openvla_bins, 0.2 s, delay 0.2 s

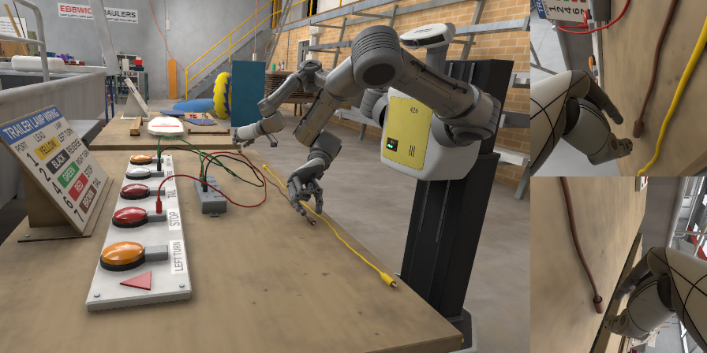R -113 -143 1625, -27 33 91, -96 3 -29, 13, tips 15 30 135, 17 72 136, 7 47 80, -11 44 71. L 116 86 908, 20 79 -57, 95 -3 30, 13, tips 15 -30 134, 16 -71 136, 7 -47 80, -11 -43 71. Base. Camera 370, 5 -96 -29

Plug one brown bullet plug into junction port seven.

128 134 130 128 128 128 34 128 128 128 128 128 128 128 128 128 128 128 128 128 132 129 128 128 128 31 128 128 128 128 128 128 128 128 128 128 128 128 128 128 128
